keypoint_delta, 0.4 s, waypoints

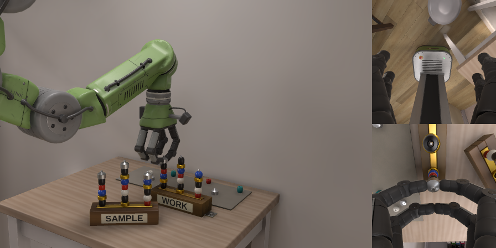R -61 332 982, 0 100 0, -53 0 -85, 13, tips 18 -15 130, 18 14 130, -18 7 127, -18 -6 127. L -562 266 1033, 0 100 0, 98 0 18, 126, tips 18 74 147, 18 -74 147, -18 -74 147, -18 74 147. Base. Camera 1253, 1 23 97, 100 -3 0

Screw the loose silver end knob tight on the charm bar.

R513500508502500475497500525t500502499i500497499m500503502r500497502 L500500500 B500500500
